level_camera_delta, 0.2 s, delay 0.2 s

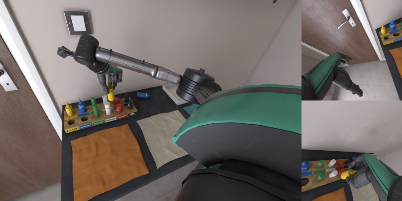R -145 336 475, 2 100 1, 25 -1 97, 21, tips 14 26 124, 23 62 125, 6 63 125, -10 42 56, -22 41 51. L -359 331 128, 0 100 0, 77 0 -64, 96, tips 15 12 123, 21 -106 124, 4 -106 125, -13 -107 122, -28 -104 102. Base. Head -50 35. Camera 523, 5 63 77, 100 -8 0

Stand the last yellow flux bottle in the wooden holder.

R438500479501505500485t500511498i499496499m500494498r500500500l501499501 L500500500
